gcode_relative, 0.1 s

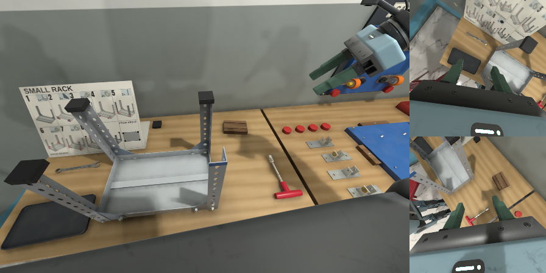R 440 -353 384, 28 52 -81, 88 -47 0, 64. L 404 421 411, 33 8 -94, 26 -97 1, 63. Base. Head -10 49. Camera 140 -13 577, 65 -11 -75, -17 -99 0

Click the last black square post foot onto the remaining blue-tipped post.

M100 (base) 1.7 -8.7 -3.6
